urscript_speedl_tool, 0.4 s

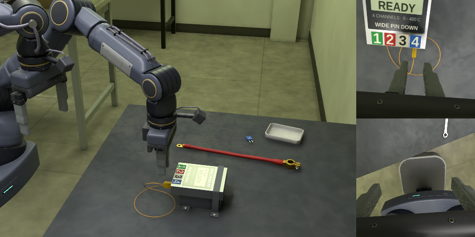R -294 478 875, 0 100 0, -46 0 -89, 110. L -37 635 911, 0 100 0, -19 0 -98, 24. Base. Camera 746, 0 48 88, 100 0 0

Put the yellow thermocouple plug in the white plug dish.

speedl(in_tool([0.000, 0.000, 0.000, 0.00, 0.00, 0.00]), a=5) # right
rq_move(0) # right
speedl(in_tool([0.014, -0.003, 0.093, 0.00, 0.00, 0.00]), a=5) # left
rq_move(200) # left
set_base([0.000, 0.000, 0.000])
